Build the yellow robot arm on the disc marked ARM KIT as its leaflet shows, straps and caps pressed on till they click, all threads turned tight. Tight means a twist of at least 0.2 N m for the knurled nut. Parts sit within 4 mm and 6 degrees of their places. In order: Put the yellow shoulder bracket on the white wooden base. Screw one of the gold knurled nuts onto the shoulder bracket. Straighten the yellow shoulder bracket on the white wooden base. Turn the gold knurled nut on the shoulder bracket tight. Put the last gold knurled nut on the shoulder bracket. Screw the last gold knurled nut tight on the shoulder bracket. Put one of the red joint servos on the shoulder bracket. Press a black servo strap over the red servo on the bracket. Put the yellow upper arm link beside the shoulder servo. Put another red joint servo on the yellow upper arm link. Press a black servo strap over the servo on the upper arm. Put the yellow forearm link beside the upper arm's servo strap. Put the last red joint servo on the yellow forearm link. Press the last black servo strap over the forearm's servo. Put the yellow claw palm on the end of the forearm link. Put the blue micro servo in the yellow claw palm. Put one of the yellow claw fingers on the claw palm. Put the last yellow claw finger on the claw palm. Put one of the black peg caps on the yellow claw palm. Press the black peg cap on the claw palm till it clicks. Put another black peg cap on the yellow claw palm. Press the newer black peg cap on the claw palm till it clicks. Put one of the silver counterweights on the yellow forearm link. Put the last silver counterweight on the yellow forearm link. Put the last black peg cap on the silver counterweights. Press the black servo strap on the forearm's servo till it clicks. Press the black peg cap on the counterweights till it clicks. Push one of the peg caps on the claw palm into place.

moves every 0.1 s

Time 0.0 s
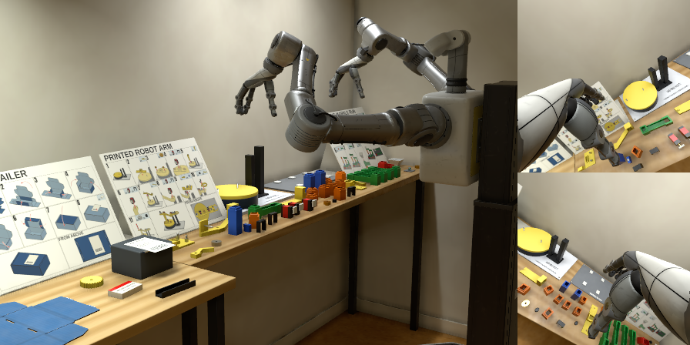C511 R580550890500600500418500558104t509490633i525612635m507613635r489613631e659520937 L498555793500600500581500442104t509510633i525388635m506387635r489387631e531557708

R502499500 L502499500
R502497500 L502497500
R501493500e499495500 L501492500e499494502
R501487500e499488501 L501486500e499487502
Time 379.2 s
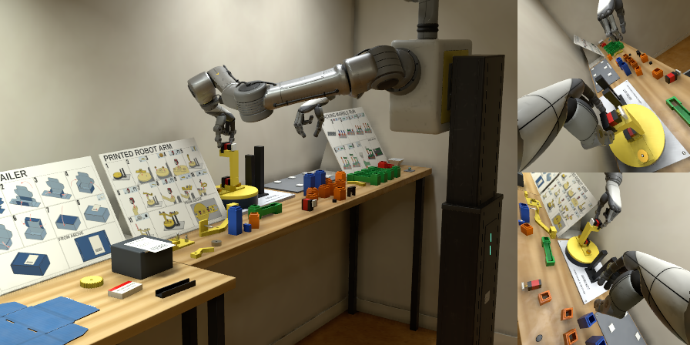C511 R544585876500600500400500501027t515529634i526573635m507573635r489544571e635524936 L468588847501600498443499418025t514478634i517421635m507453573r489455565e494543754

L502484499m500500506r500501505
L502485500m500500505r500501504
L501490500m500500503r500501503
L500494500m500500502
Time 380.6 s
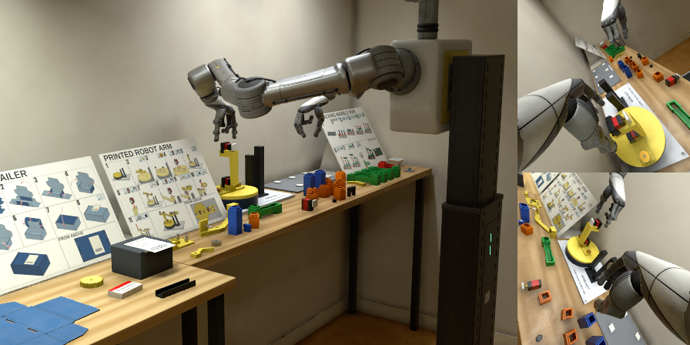C511 R544585876500600500400500501027t515529634i526573635m507573635r489544571e635524936 L468582847501600498443499418065t510498635i521397637m504436622r489457571e494540753

Li506487498m501444525
Li503494499m502465506
Lm501485500
hold
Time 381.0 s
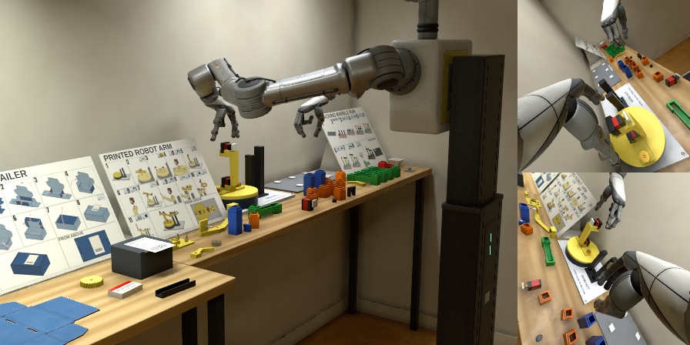C511 R544585876500600500400500501027t515529634i526573635m507573635r489544571e635524936 L468582847501600498443499418104t509510633i525389635m506389635r489457571e494540753

L501497498t501496501i500501500m500503500
L502492494t501492501i500504500m500508500
L503488487t502490501i500506500m500511500
L506490474500501500500t502490500i501505499m500511500
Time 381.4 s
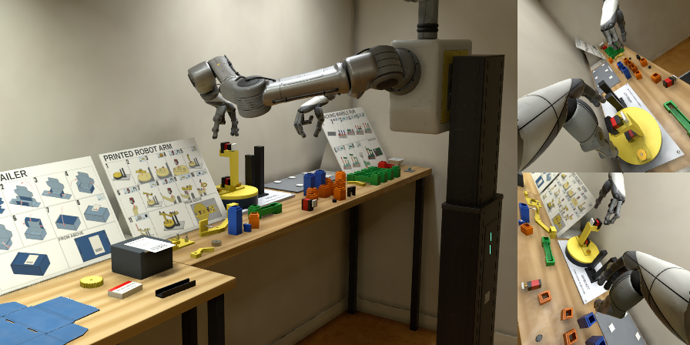C511 R544585876500600500400500501027t515529634i526573635m507573635r489544571e635524936 L468579843500600498443499418086t510500634i525397637m506398635r489457571e493539750

L508495461t502491500m500510500
L509504450501501500500t502491500i500505499m500510500
L509517447t502491500i500507499m500510500
L509534454t502490500i500510500m500511500e510512459
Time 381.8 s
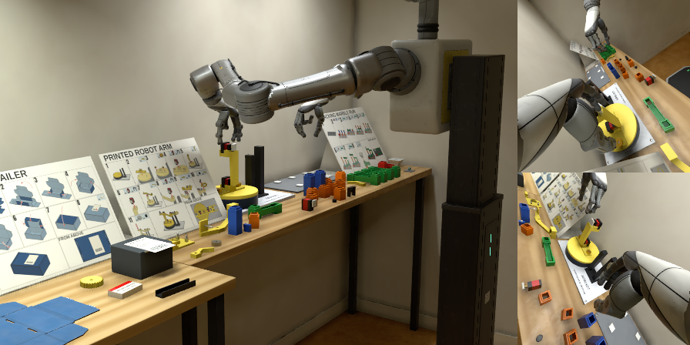C511 R545584875500600500400500501027t515529634i526573635m507573635r489544571e635524936 L472584823499600500442499418064t512488634i525405635m506412635r489457571e495541730

L507547464500501499500t501491500i500510500m500505500
L506553471t500497500i500510500m500504500
L506554474t500498500i500504500
L506550475500501500500t500501500m500501500
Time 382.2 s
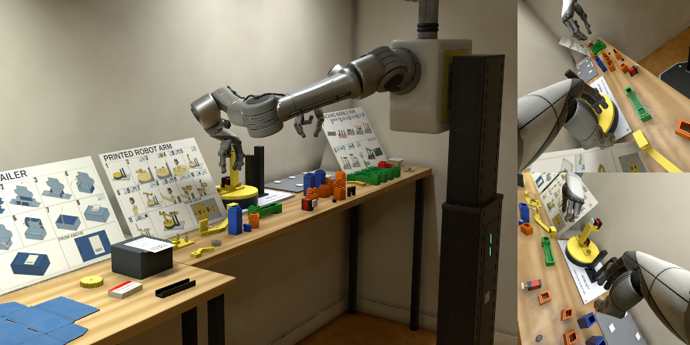C511 R544585876500600500400500501027t515529634i526573635m507573635r489544571e635524936 L474607810501600500442500419050t513483634i526415636m506417635r489457571e500550718

L506544477t500494499i500503500m500503499r500500499
L505536481t500499500i500502500m501500500r500500501
L504530486r500500501
L503522490t500501500
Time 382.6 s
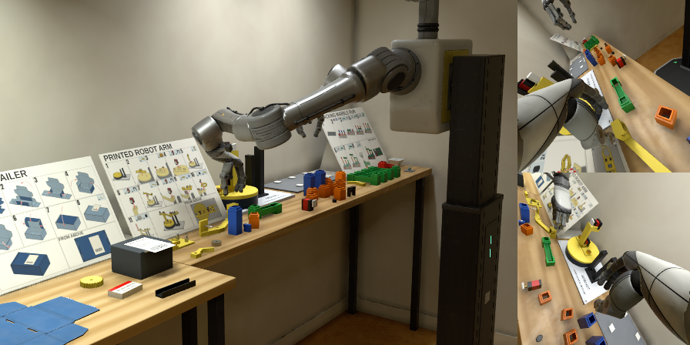C511 R544585875500600500400500501027t515529634i526573635m507573635r489544571e635524936 L475622803501600500441500419048t513481634i526417636m507418635r489457572e505557713

L502516493
L502511496r500500499
L502507499
L502505500
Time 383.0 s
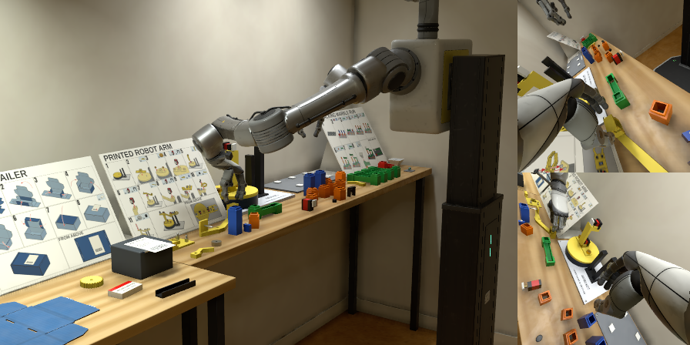C511 R544585875500600500400500501027t515529634i526573635m507573635r489544571e635524936 L476627801500600500441500419047t513481634i526417636m507417635r489457571e506559713

L501504500
hold
L501500500
hold
hold
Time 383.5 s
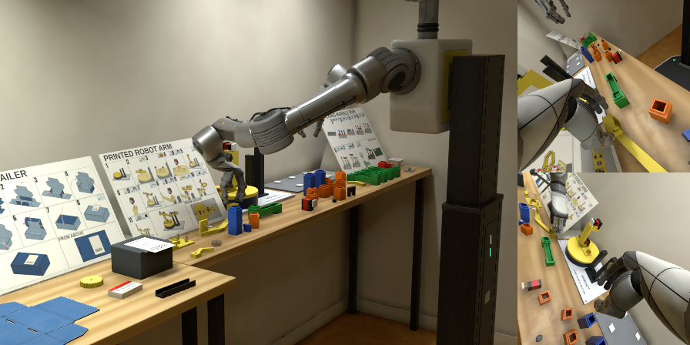C511 R544585875500600500400500501027t515529634i526573635m507573635r489544571e635524936 L475628801500600500441500419047t513481634i526417636m507417635r489457571e506560713

L501506500e499501504
L500512501501500501500
L500514501
L501514500
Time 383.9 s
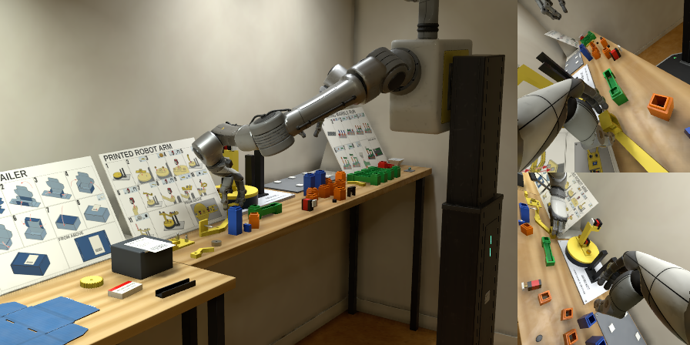C511 R544585875500600500400500501027t515529634i526573635m507573635r489544571e635524936 L475634802500600501441500419047t513481634i526417636m507417635r489457571e507562714

L501511500
L501508500
L501505500
L501503500t500499500i500502500m499502500
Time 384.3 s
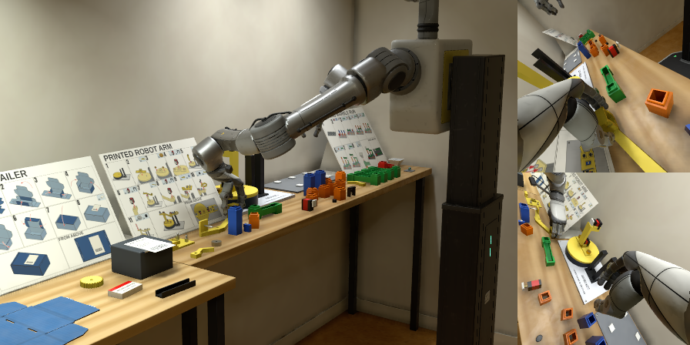C511 R544585875500600500400500501027t515529634i526573635m507573635r489544571e635524936 L475638802500600501441500419047t513481634i526417636m507417635r489457571e507564715

L501501500t501496500i500505500m499505500
Li500505500m500505500
Lt501496500i500506500m500505500
Lt501497500i500506500m500505500
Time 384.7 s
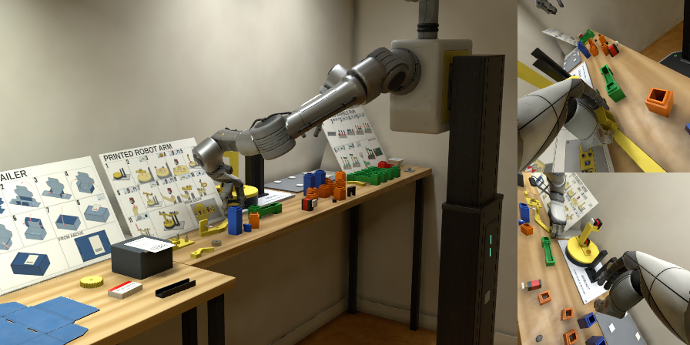C511 R544585875500600500400500501027t515529634i526573635m507573635r489544571e635524936 L475638802500600501441500419036t514476634i526424636m507424635r489457571e508564715

Lt500497500i500506500m500505500
Lt501497500i500506500m500505500
Lt500501500i500501500m500502500
Lt501488498i499506498m500505498r500500499
Lt502475494i498511497m500510496r500500497
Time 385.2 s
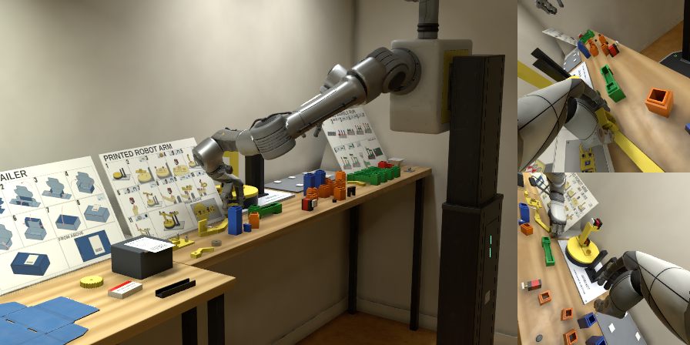C511 R544585875500600500400500501027t515529634i526573635m507573635r489544571e635524936 L475638802500600501441500419032t514476634i526428636m507428635r489457571e508564715

Lt503466489i498516495m499514494r500500497
R501499499500500501500t500499500 L501498500t503468489r500500497
R499499493500500504500 L501491500t503467489i498518495m499516494r500500497
R497500484499500507500 L502481500t503468489i498518494r500500497
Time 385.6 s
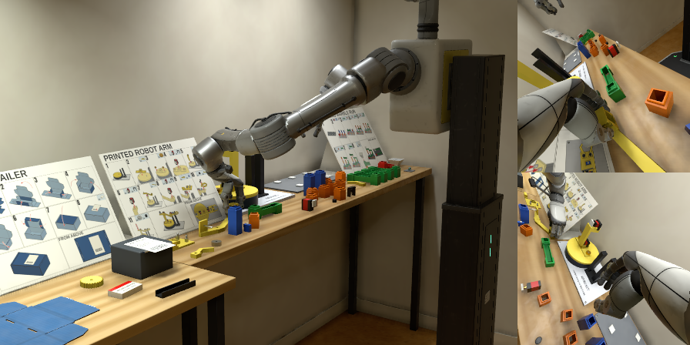C511 R544585874498600500400498501028t515528634i526573635m507573635r489544571e635525936 L475637802500600501441500419029t515473634i526428636m506428635r489457567e507564715

R494501474499500512500 L503470503499499499500t503468489r500500497
R490502465499500516500 L506460507498497497500t503467489r500499497
R487503455498500521500 L511452513496494494500t503467489r500499497
R485503448498500525500e480569473 L517449521494491490500t503467488
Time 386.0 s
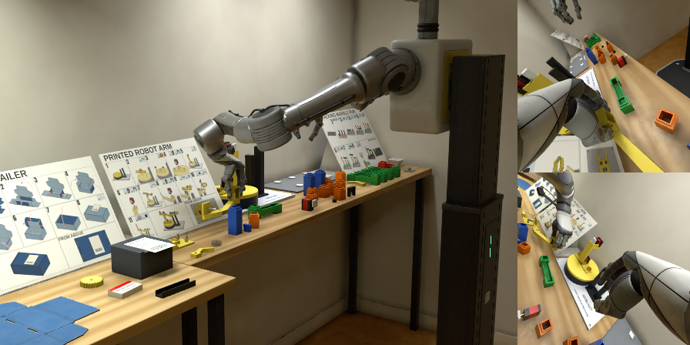C511 R538585860476597498403476501028t515528634i526573635m507573635r489544571e629543931 L478621805504600498445500416029t515474634i526429635m507429635r489456563e505557713

R484504444498500527500e480572465 L523454530492486486500t503467488r500499498
R483504444497500527500e482571458 L528461537491483482500t503467488e488489527
R484505446497500526500e486565455 L530467539492483481500t503467488r500498499e490494528
R486505451498500524500e490553456 L529471537494484482500t503467489e493498524
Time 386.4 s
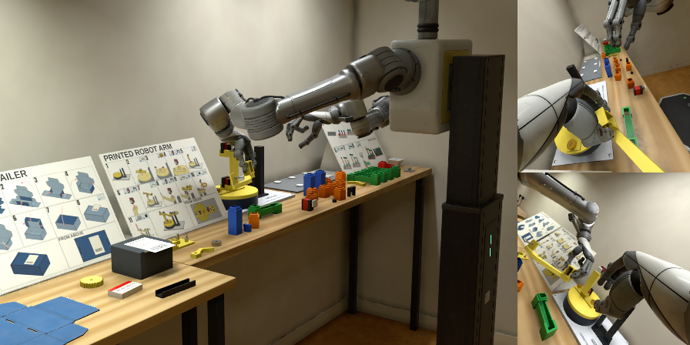C511 R529586836441581495419441503028t515528634i526573635m507573635r489544571e621572914 L489603819529595489466500406029t515474634i526429635m507429635r489454561e500552722

R489504458498500520500e493540461 L526476531496486484500t503467489e496500519
R491503466498500516500e495529468 L521480525497488486500t503467488
R493502474499500512500e495520477 L516485519498490489500t503467488
R495502482499500510500e496513483 L512489514499493492500t503467488
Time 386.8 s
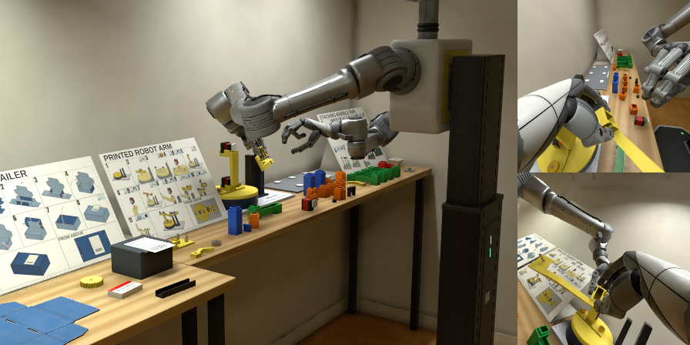C511 R523587821424564495435424505028t515528634i526573635m507573635r489544571e618586900 L499594830550586491483500401029t515474634i526429635m507429635r489453560e498552728

R497501488499499507500e497508489 L510492510500495494500t503467488
R498500491500499505500e498505493 L507494507500496496500t503467488
R499500494500500503500e498503495 L505496505t503467488
R500500496499500502500 L504497503500499499500t503467489
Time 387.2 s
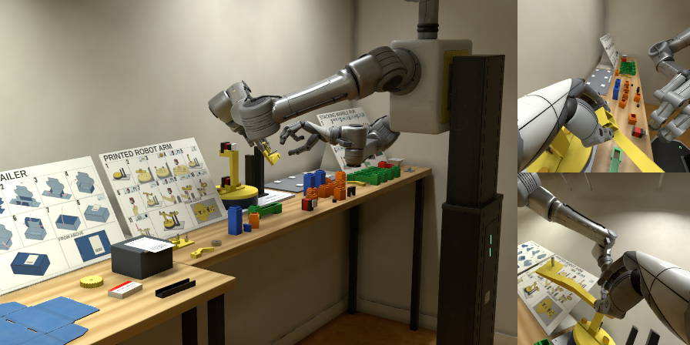C511 R521587817419558494442419505028t515528634i526573635m507573635r489544571e617589896 L502592834556583494489500401029t515474634i526429635m507429635r489453560e498552729

R501499498 L504498502500499499500t503467489
R501499499500500501500 L503498502500499499500t503467488
R501499499 Lt503467488
Lt503467488
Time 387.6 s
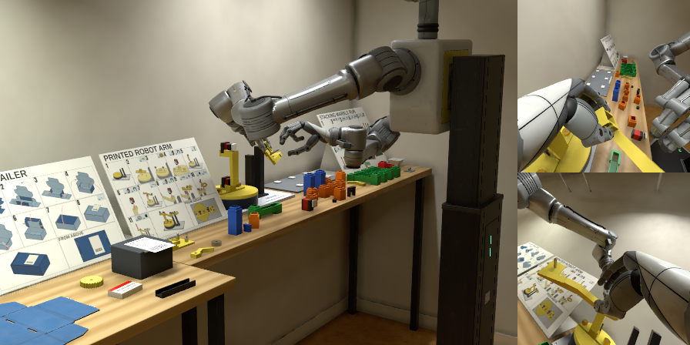C511 R521587816418557494443418505028t515528634i526573635m507573635r489544571e617590895 L503591834557582495490501400029t515474634i526429635m507429635r489453560e499553729

Lt503467488
Lt503467488
L501499500499500500500t503467488
Lt503467488
Lt503467488
Lt503467488
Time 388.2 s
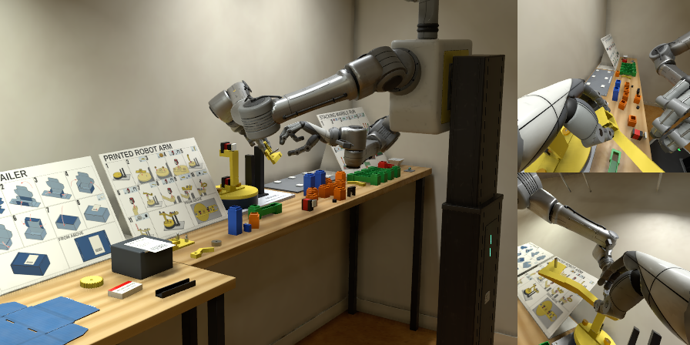C511 R521587816418557494443418505028t515528634i526573635m507573635r489544571e617590895 L503592834557582494490500400029t515474634i526429635m507429635r489453560e498552730

R499502499 Lt503467488
R493506498501500501500 Lt503467488
R489509498502500502500 Lt503467488
R487510499 Lt503467488
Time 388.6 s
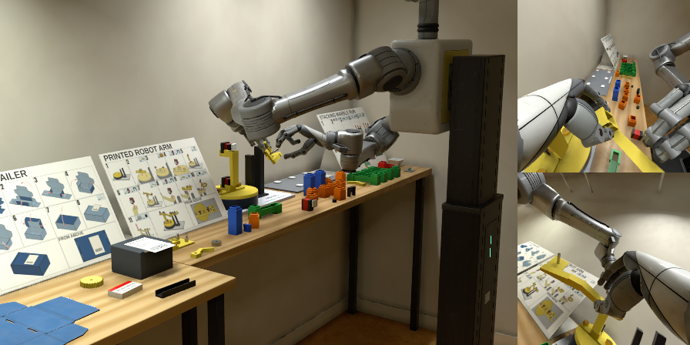C511 R517591815417556495444417504028t515528634i526573635m507573635r489544571e615590894 L503591834557582494490500400029t515474634i526429635m507429635r489453560e498552730

R488509499 Lt503467488
R491506499 Lt503467488
R495504500 Lt503467488
R498502500e495496500 Lt503467488
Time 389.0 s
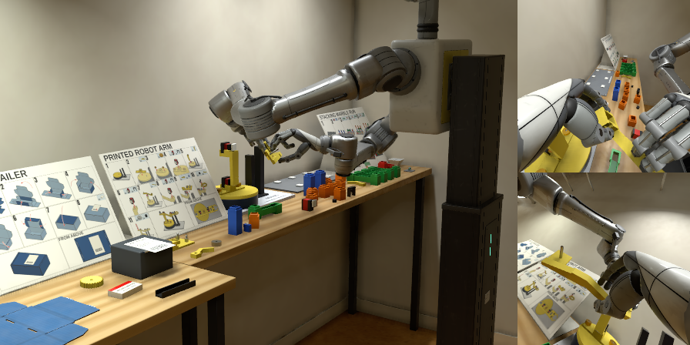C511 R513593815417556495444417504028t515528634i526573635m507573635r489544571e614591892 L503591834557582494490500400029t515474634i526429635m507429635r489453560e498552730

R499501500t500502500i500496500m499496500e496496501 Lt503467488
R499500500t501504500i500495500m499495500 Lt503467488
Ri500495500m500495500 Lt503467488
Rt500503501i500495500m500495500 Lt503467488
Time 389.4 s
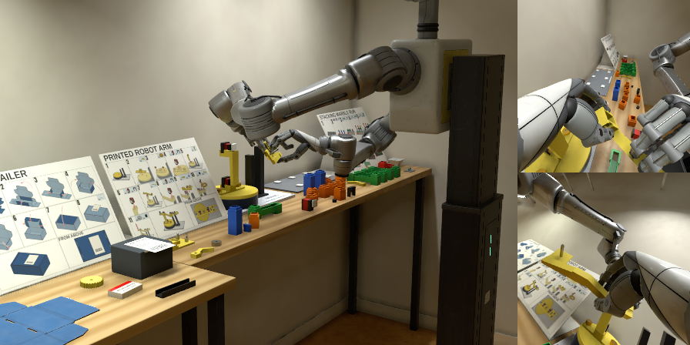C511 R512594815417556495444417504019t515532634i526567636m507567635r489544571e613590892 L503592834557582494490500400029t515474634i526429635m507429635r489453560e498552730

Rt500503501i500495500m500495500 Lt502467488
Rt501504500i500494500m500495500 Lt502467488
Rt501506500i500494500m500495500 Lt502467488
Rt501506500i500494500m500499500 Lt502467488
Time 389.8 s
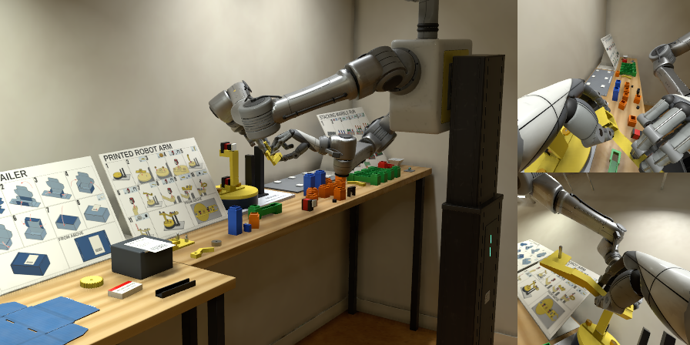C511 R512594815417556495444417504010t516535635i526562636m507562636r489544571e613590892 L503592834557582494490500400029t515474634i526429635m507429635r489453560e498552730

Rt500505498i499496498m500497498 Lt502467488
Rt502517494i498491496m499491496r500500498 Lt502466488i497517495
Rt503528488i496485493m499486493r500500497 Lt502466488
Rt503531486i496484493m499485492r500500497 Lt502466488
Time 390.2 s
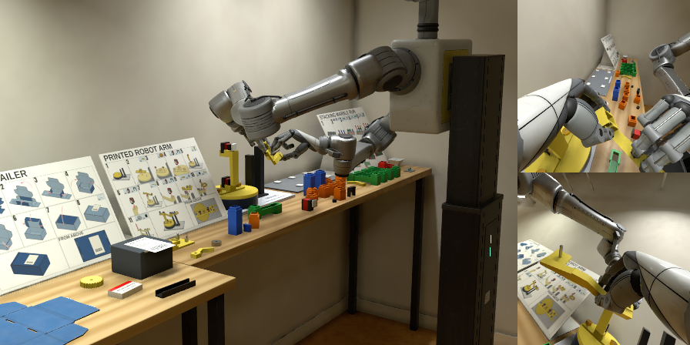C511 R512594815417556495444417504007t516538634i525561635m507561635r489544569e613590892 L503592834557582495490500400029t515474634i525429636m507429635r489453560e498552729

Rt503531486i496483493m499484492r500500497 Lt502467488
Rt503530487r500500497 Lt501482496i499509498m500508498
Rt503530487r500500497 L502498500t500501500i500501500m500501500
Rt503530487r500501497 Li500499500m500500499
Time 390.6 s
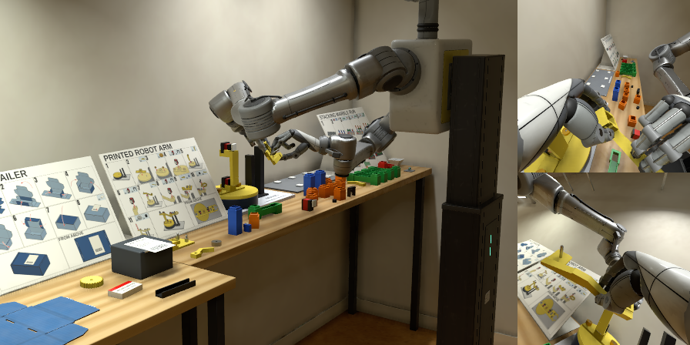C511 R512594815417556495444417504007t516538634i524561636m506561635r489544565e613590892 L503591834557582495490500400032t514476634i525428636m507428636r489453560e498552729

Rt503530487r500501497 Lm500499500
Rt503530487r500501497 Lt500500499i500499500m500499500
Rt502530487m500485492
Rt502530487r500501498 Lt499504499i500495499m500496499
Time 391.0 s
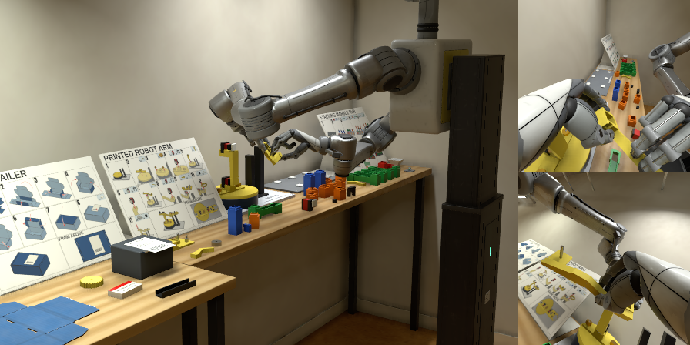C511 R512594815417556495444417504007t516538634i524561636m506561635r489545561e613590892 L503591834557582494490500400035t514476633i525426636m507425636r489453560e498552730

Rt502530487 Lt499505500i500491499m500492499r500502505
Rt502530487r499501499 Lm500492500r500503507
Rt502530487 Li500496500m500496500r500503507
Rt502530487r500501500 Lr500501505
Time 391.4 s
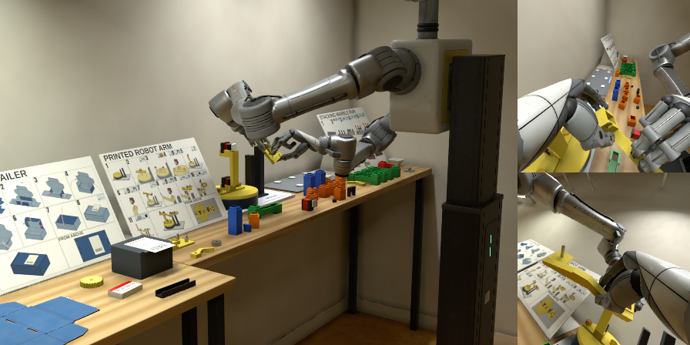C511 R512594815417556495444417504007t516538634i524561636m506561635r489546560e613590892 L503591834557582494490500400047t513481634i525418635m507418635r489457568e498552729

Rt501530487 Lr500500504
Rt501530487
Rt501530487
Rt501530487
Rt501530487
Rt501530487 L499495500
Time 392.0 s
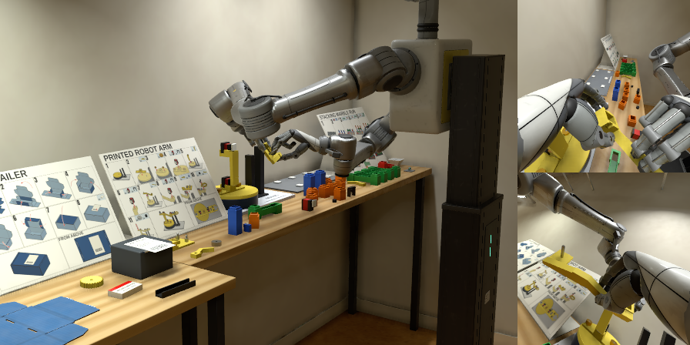C511 R512594815417556495444417504007t516538634i524561636m506561635r489547560e613590892 L503591834557582494490500400048t513481634i525417635m507418635r489457571e498552729

Rt501530487 L494488501
Rt500530487 L487479500
Rt500530487 L481471499500499501500
Rt500530487 L478474485500495506500
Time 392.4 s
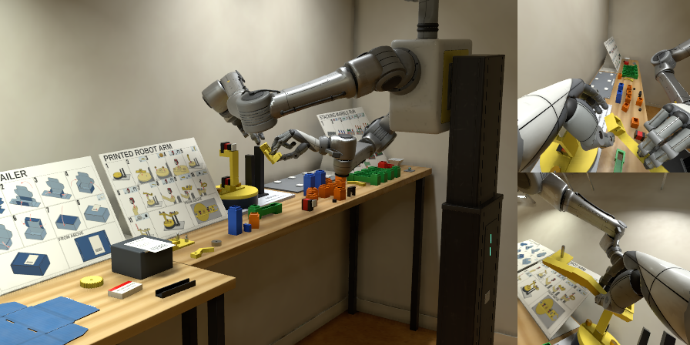C511 R512594815417556495444417504007t516538634i524561636m506561635r489547560e613590892 L496582834556583495492500400048t513481634i525417635m507418635r489457571e497548731

Rt500530487 L479486461500490513500
Rt500530487i498483493 L482497443500486518500
Rt500530487 L484502437499484519500
Rt500530487 L484504439498484519500
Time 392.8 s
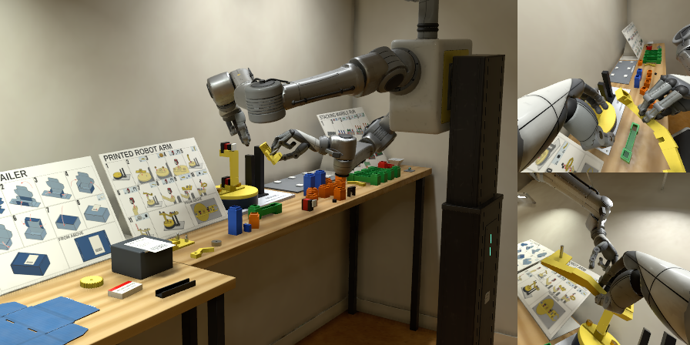C511 R512594814417556495444417504007t516538634i526561636m507561635r489547560e613590892 L486582810532594504514500401047t513481634i525417635m507418635r489457571e502539705

Rt500530487 L485504444497485518500e527467444
R499499505500501498500t500530486i497484493 L486504451496487516500e525468456
R495496508500503495500t499530486 L488504458496489513500
R489492513499506491500t499530487 L491502467496491510500
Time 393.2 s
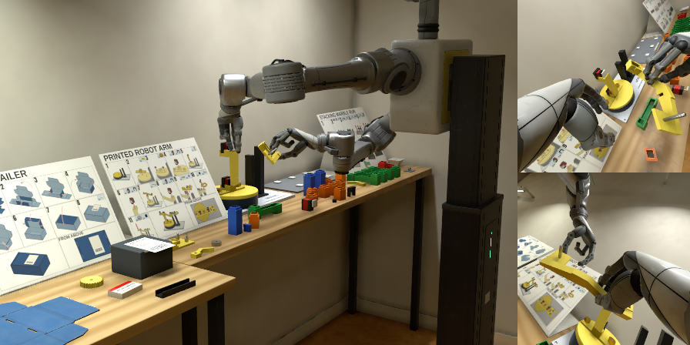C511 R510593817420560497440420506007t516537634i527560635m507561635r489547560e612589892 L478584790510599504532500405047t513481634i525417635m507418635r489457571e514525684

R484489519498509486500t499530487e484491497 L494502475497493508500
R479487525496512481500t499530487e477485497 L496502482498495506500
R474485531495514477500t499530487i496485494e470480495 L498501487498497504500
R471483535493516475500t499530487e466476493 L499500492498498503500
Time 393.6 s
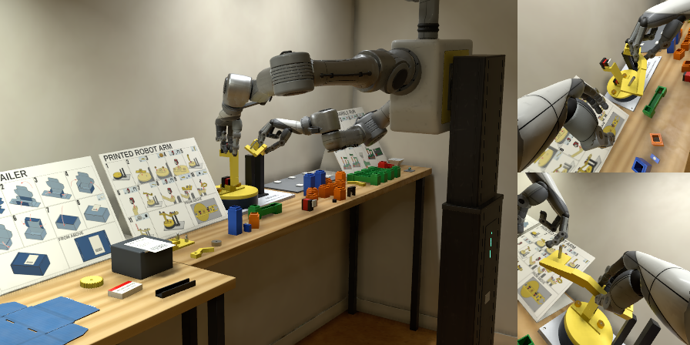C511 R501589829442581504422442523007t516537634i526560636m507561635r489547560e603583891 L476584782502600501539500408047t513481634i525417635m507418635r489457571e519520678

R470482536491517474500t499530487e463472490 L500499495
R471483535490516475500t499530487i496484493e465471489 L500499496499499501500
R473484533490514478500t499530487e468472489 L501499497
R476486530490513482500t499530487e473474490
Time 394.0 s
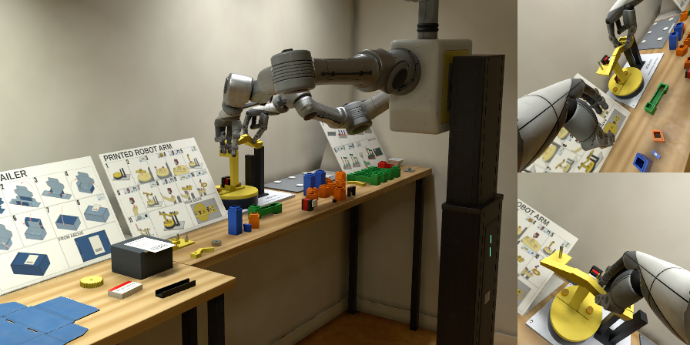C511 R489583844474597499415477548007t516537634i526561636m507561635r489547560e589572887 L475585780500600500540500408047t513481634i525417635m507418635r489457571e520518677

R481490526491511485500t499530487m499486493e477474494
R486495520493509489500t499530487e482475498
R491500514495506493500t499530487e489481501
R495503509497504496500t499530487e494489501
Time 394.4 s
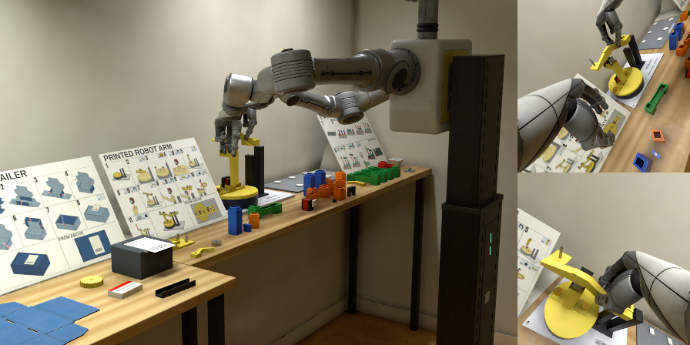C511 R483583851489599491419496558007t516537634i526561636m506561635r489547560e582562887 L475584780500600500540500408047t513481634i525417635m507418635r489457571e520518677

R499505504t499530487
R502506501t499530487
R502505500t499530487
R502503501t499530487
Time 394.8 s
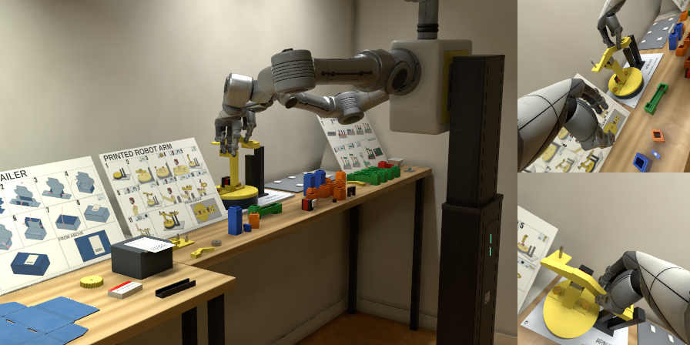C511 R483586851489599491420496559007t516537634i526561636m506561635r489547560e582563887 L475584780500600500540500408047t513481634i525417635m507418635r489457571e520518677

Rt499530487
Rt498530487
R501499500t498530487
Rt498530487
Rt498530487
Rt498530487
Rt498530487
Rt498530487
R502498501t498530487
Rt498530487
Rt498530487
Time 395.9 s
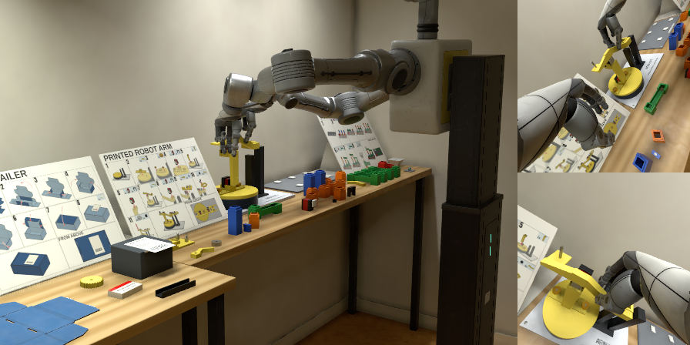C511 R483586852489599491420496559007t516537634i526561636m506561635r489547560e582563887 L475584780500600500540500408047t513481634i525417635m507418635r489457571e520518677

R502499500t498530487
Rt498530487
Rt498530487
R502499501499500500500t498530487
R502499501498500500500t498530487
R501501501t497530487
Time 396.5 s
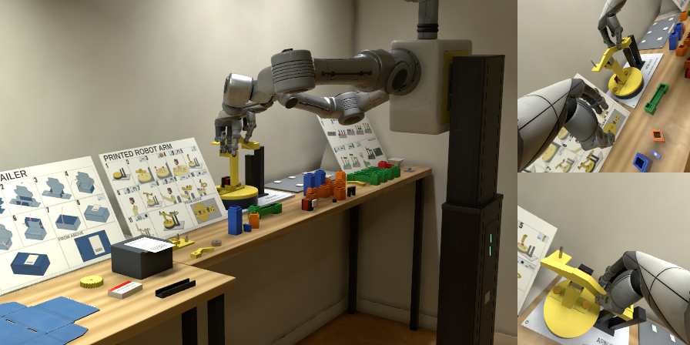C511 R483586852489599490420497559007t516537634i526561636m506561635r489547560e583563887 L475584780500600500540500408047t513481634i525417635m507418635r489457571e520518677

R501504501t497530487
R502505500t497530487
R502504500t497530487
R502504500t497530487
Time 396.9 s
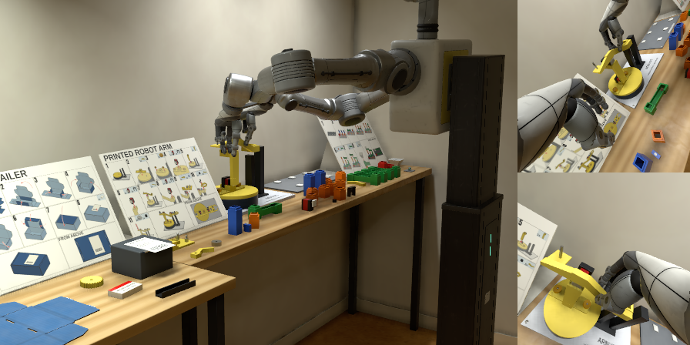C511 R483588852489599490420497559007t516537634i526561636m506561635r489547560e583564887 L475584780500600500540500408047t513481634i525417635m507418635r489457571e520518677

R502504500t497530487
R502504500t497530487
R502504500t497530487
R501504500t497530487
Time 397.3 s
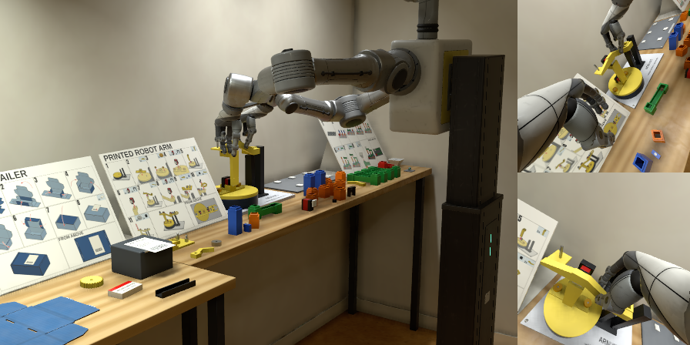C511 R483591852489599490420497559007t516537634i526561636m506561635r489547560e584566886 L475584780500600500540500408047t513481634i525417635m507418635r489457571e520518677

R501504500t497530487
R502504501t497530487
R502504501t497530487
Rt497530487
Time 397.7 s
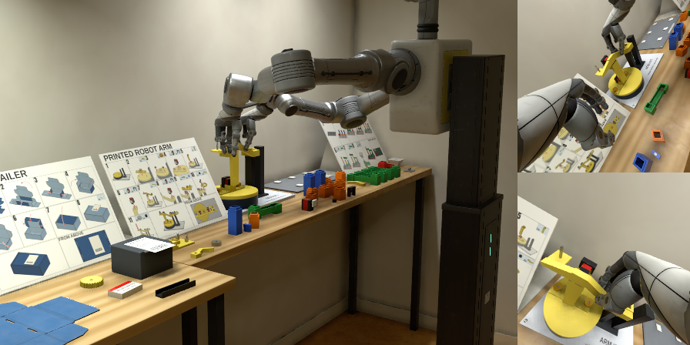C511 R483593852489599490420497559007t516537634i526561636m506561635r489547560e584566886 L475584780500600500540500408047t513481634i525417635m507418635r489457571e520518677

R502501500t497530487
Rt496530487
Rt496530487
R501499500t496530487
Rt496530487
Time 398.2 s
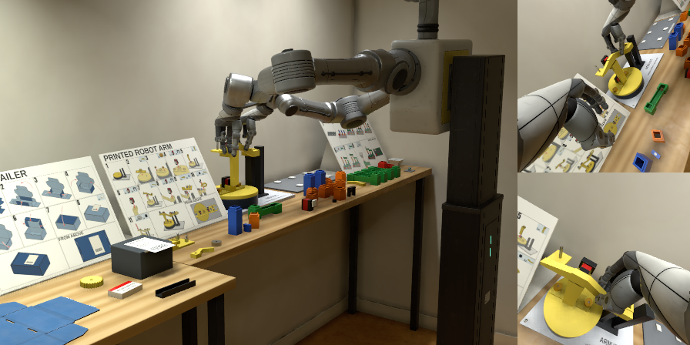C511 R483593852489599490420497559007t516537634i526561636m506561635r489547560e584566886 L475584780500600500540500408047t513481634i525417635m507418635r489457571e520518677

Rt496530487
Rt496530487
Rt496529487
Rt496529487
Rt496529487
Rt496529487
Rt498528489
Rt497514495i499492497m500493497
R502501501t500499500i500501500m500499500
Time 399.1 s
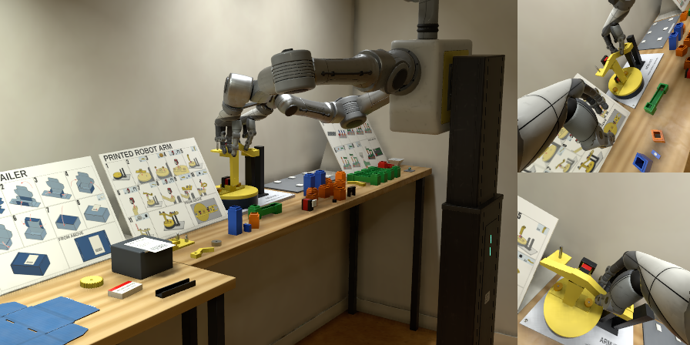C511 R483593852489599490420497559008t516536634i526561636m507561635r489547560e584566886 L475584780500600500540500408047t513481634i525417635m507418635r489457571e520518677

Rm500501500
hold
Rt500501500i500501500m500501500
Rt500499500i500502500m500502500
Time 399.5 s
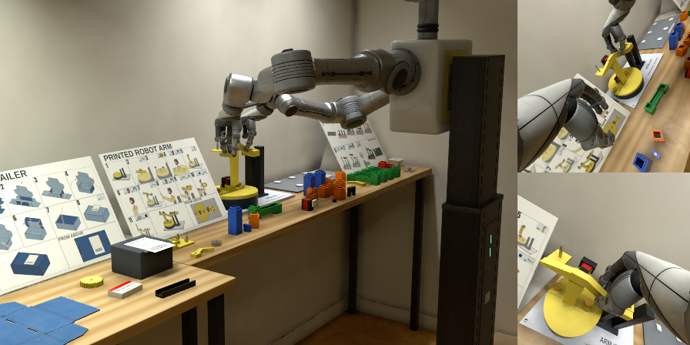C511 R483593852489599490420497559012t516535634i526563636m507563636r489547560e584567886 L475584780500600500540500408047t513481634i525417635m507418635r489457571e520518677

Rt499496500i500506500m500506500r500499501
Rt499494500i500507500m500508500r500498505
Rt499497500m500505500r500497507
Rt500501500r500498507 Li500499500m500499500
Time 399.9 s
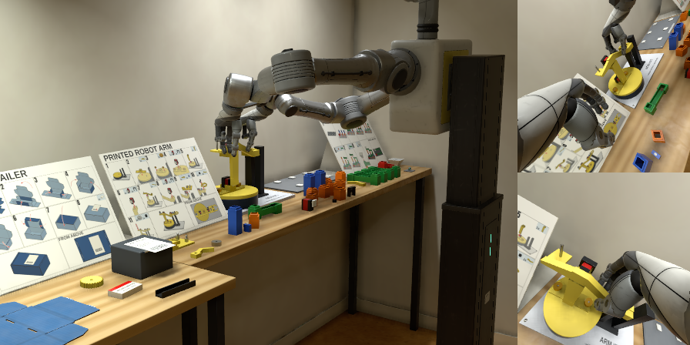C511 R483593852489599490420497559023t515530634i526570636m507570635r489544566e584567886 L475584780500600500540500408048t513481634i525417635m507418635r489457571e520518677

R502494500t500502500r500499505 L505502503500499501500t499504500i500496500m500495500
R502487500t500501500r500500503 L511505508500498501500t499507500i500492500m500492500
R506479503500499500500r500500502 L519511515500496500500
R513473507500498500500 L527516521500495500500
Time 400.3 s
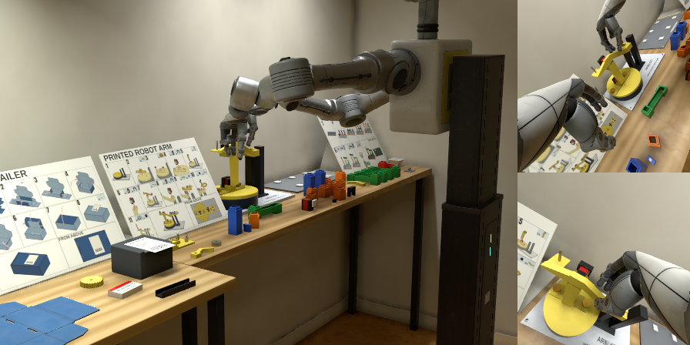C511 R485587853489599490419497559022t515532634i526570636m507570635r489544571e584565887 L480588785500600500544500410061t512488634i525410635m507410635r489457571e519523678

R527481514501495499500r500500501 L535521528500494500500
R542496522502491498500e528506532 L542525533500492500500
R551508527502489497500e540511538 L545528537500491501500
R554512529502489497500e545511537 L546528538500491501500
